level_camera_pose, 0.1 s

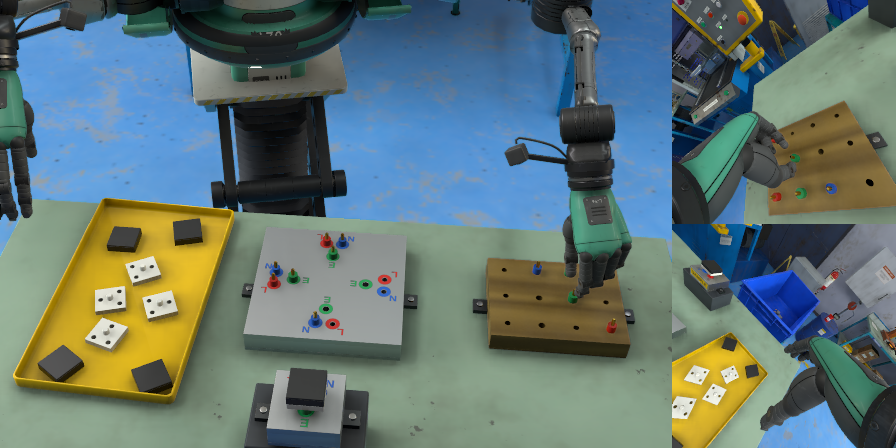R -389 725 870, 0 100 0, 15 0 -99, 96, tips 15 -12 123, 21 106 124, 4 106 125, -13 107 122, -28 104 102. L 341 924 886, 0 100 1, -14 -1 99, 12, tips 15 -27 124, 15 -66 126, 6 -43 74, -10 -41 66, -22 -39 60. Base. Camera 997, 0 68 74, 100 0 0
R403681467500600500515500401096t500500500i500500500m500500500r500500500l500500500 L585731471500600501486499599012t500500500i500500500m500500500r500500500l500500500 B500500500

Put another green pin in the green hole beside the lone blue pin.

L586736471500600501485499599013i500501500m500500499r500500499
